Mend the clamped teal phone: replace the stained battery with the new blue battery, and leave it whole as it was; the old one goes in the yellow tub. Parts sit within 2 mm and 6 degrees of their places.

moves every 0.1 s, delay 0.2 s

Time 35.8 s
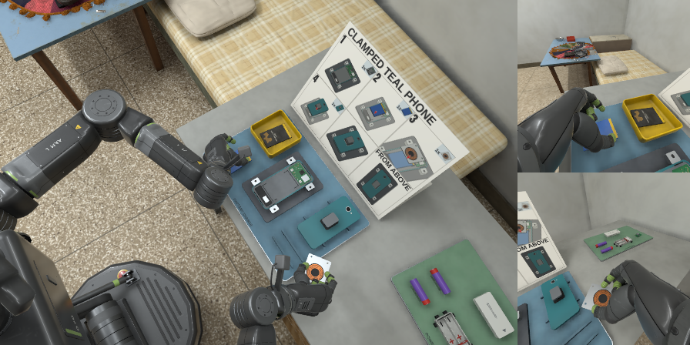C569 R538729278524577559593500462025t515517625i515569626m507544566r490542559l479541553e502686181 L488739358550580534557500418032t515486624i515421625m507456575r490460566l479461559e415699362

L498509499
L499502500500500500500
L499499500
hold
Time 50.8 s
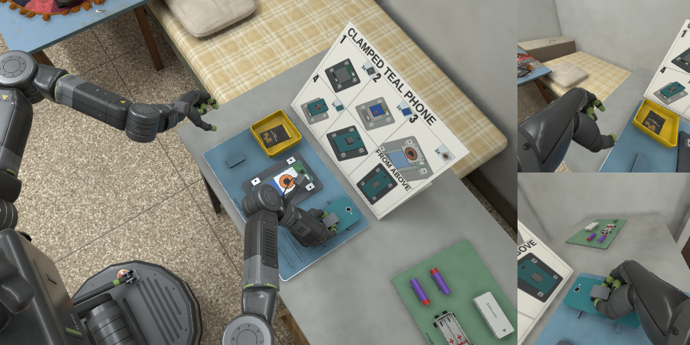C569 R549745312557573537555500416009t515529624i515564625m506543573r490540564l479539558e498695240 L473730380564577497496500400033t515486624i515420625m506456574r490460566l479461560e366690381

R498486500t500504499i500496499m500500497r500500497l500500498
R492478504m500500497r500500497l500500498
R484475512m500500497r500501498
R472481523i501496499l500501499
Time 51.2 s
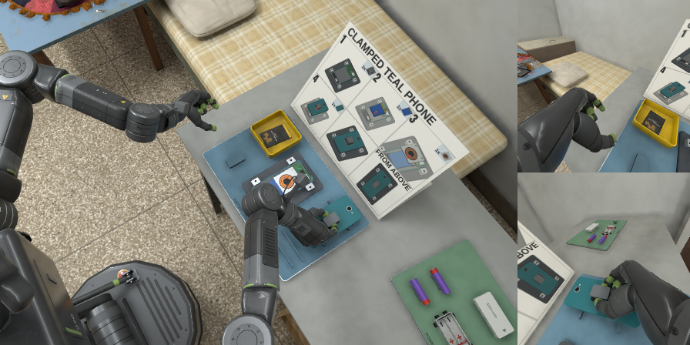C569 R549743312557573537555500416009t515530624i515564625m506544569r490540561l479540555e498693240 L473730380564577497496500400033t515486624i515420625m506456574r490460566l479461560e366690381

R462492532
R457498535
R457500535
R461501532
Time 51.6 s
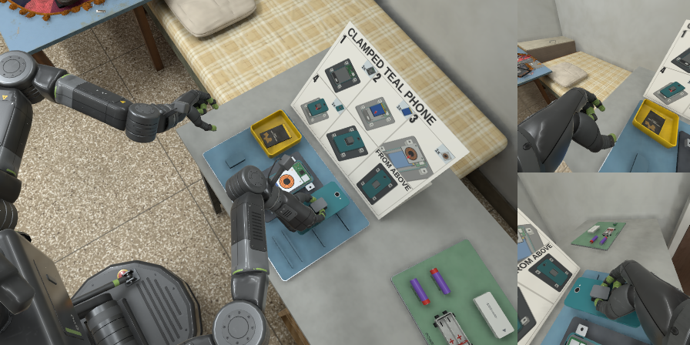C569 R538736322557573538555500416009t515529624i515564625m506544566r491541559l479540553e494690248 L473730380564577497496500400033t515486624i515420625m506456574r490460566l479461560e366690381

R466503527e474510530
R478508516
R491512506
R498509500
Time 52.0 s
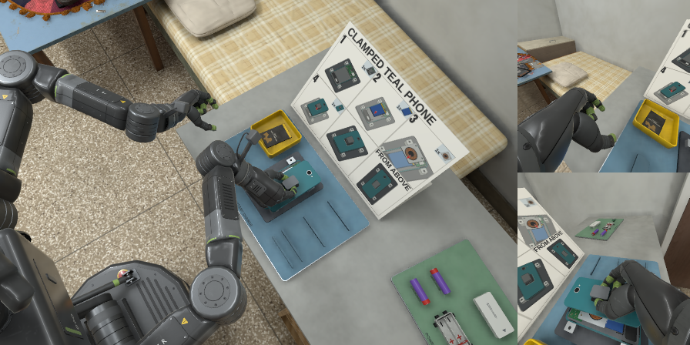C569 R521737336557573537555500416009t515529624i516564625m506544566r491541559l479540553e483692263 L472730380564577497496500400033t515486624i515420625m506456574r490460566l479461560e366690381

hold
hold
hold
hold
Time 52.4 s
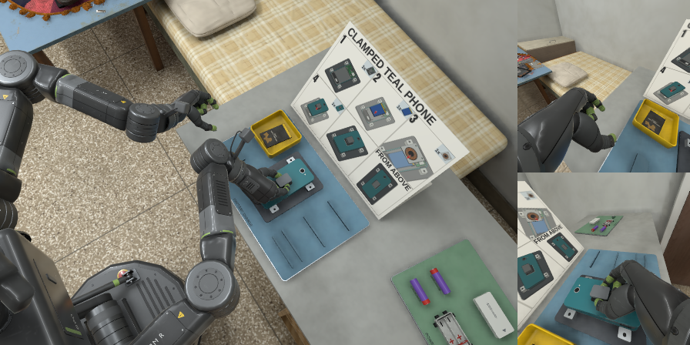C569 R519741338557573537555500416009t515529624i516564625m506544566r491541559l479540553e481695265 L473730380564577497496500400033t515486624i515420625m506456574r490460566l479461560e366690381

R500500499501501500500
R500502499502502500500
R500503499
R500503499
R500504499
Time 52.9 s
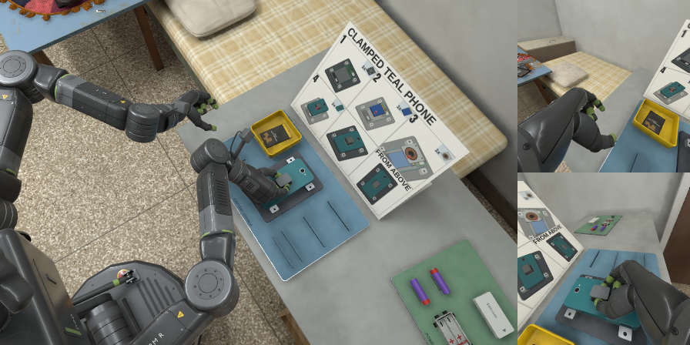C569 R519741338557573537554501416009t515529624i516564625m506544566r491541559l479540553e481696265 L473730380564577497496500400033t515486624i515420625m506456574r490460566l479461560e366690381

R499505499
R499504498
R500504498t501505499m500501500r499501500
Rt501507499i500494499m500501499r499501499
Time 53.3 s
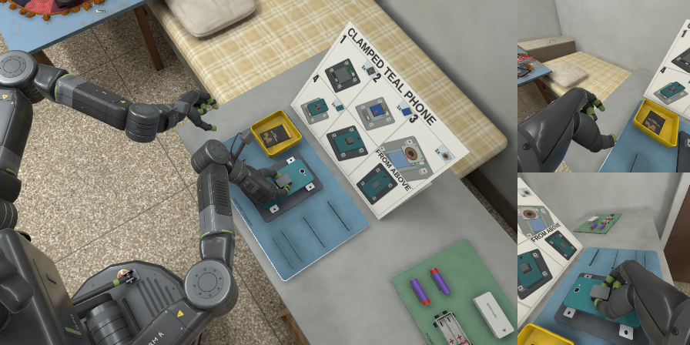C569 R519743338558573538553502415009t515529624i516564625m506544566r491541559l479540553e480697265 L473730380564577497496500400033t515486624i515420625m506456574r490460566l479461560e366690381

Rt500508498i500493498m500501498l500501499
Rt500510498i500492498m500501498r500501498l500501498
Rt501511497i501491497m500500498
Rt501512497i501490497r500501498
Rm500500499
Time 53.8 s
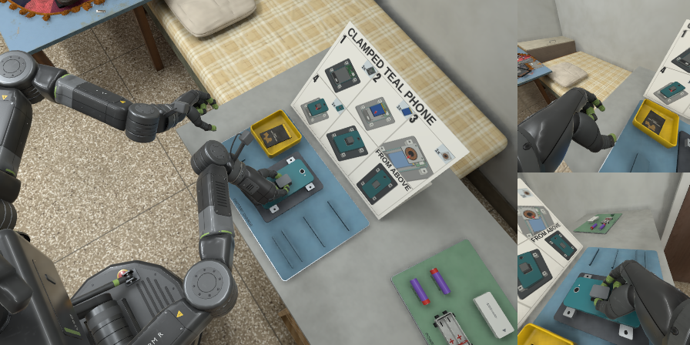C569 R519743338558572538553502415010t516529624i516563625m507545564r490542557l478542552e480697265 L472730380564577497496500400033t515486624i515420625m506456574r490460566l479461560e366690381

Rt500512497i501489497
R500500499
R500498499
R500497499
hold
R499499498t501508498i501492498m500500499
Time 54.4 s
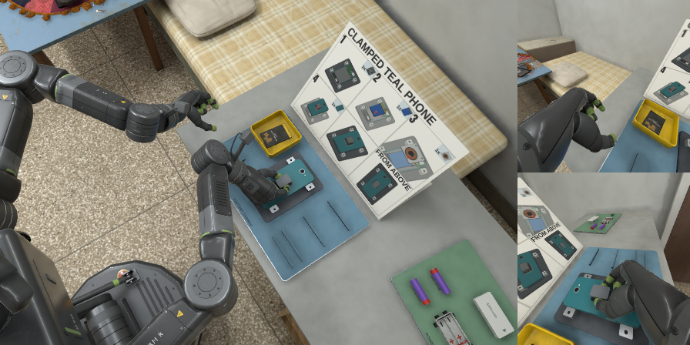C569 R519743338557573538553502415009t516530624i516564625m507545563r490543556l478542551e480697265 L473730380564577497496500400033t515486624i515420625m506456574r490460566l479461560e366690381

R499500498t500504499i500495499m500500501
Rr500500501l500500501
Rm500499502
Rt501507499i501494499
Rt501508498i501493498
Rt501509498i501492498m500501499
Rt501510497i501490497r500500499l501500499
R500500498t501508498i501492498l500500499
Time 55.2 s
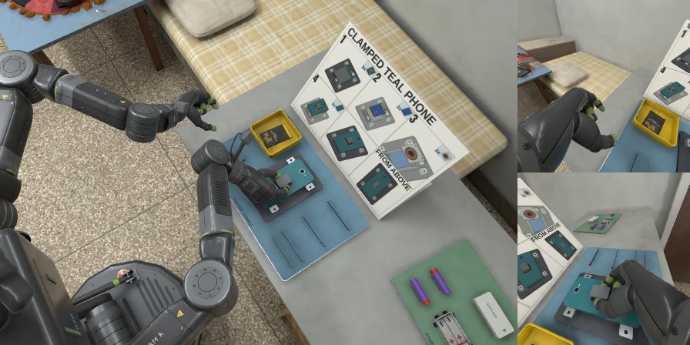C569 R519743338558573538553502415009t516530624i516563625m507545564r490543557l478542552e480697265 L473730380564577497496500400033t515486624i515420625m506456574r490460566l479461560e366690381

Rt500503499i500497499m500499500l500500499
Rt500499500i500501500m500499501r500500501l500500501
Ri500502500r500500501l500500501
Rt500498500i500503500
Rt500497500i500503500
R500500499t499494500i499506500m500500502r500500501l500499501
Rt499493500i499507500m500499505r500500503l501498503
Rt499493501i499508501m500500506r500500504l501499502
Rt499495500i499508501m500500506r500498506l501498503
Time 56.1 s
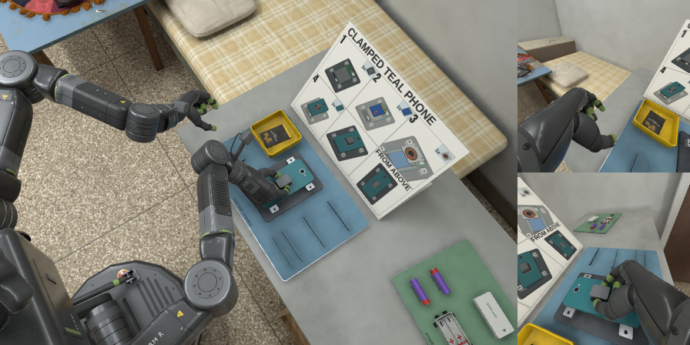C569 R519743338558573538553502415014t516526624i516566625m507544565r490542558l478541553e480697265 L473730380564577497496500400033t515486624i515420625m506456574r490460566l479461560e366690381

Rt498496500m500500505l501498503
Ri498506501
Rt499500500i499504500r500499502l500500504
Rt500507499i500496499r500500501l500501502
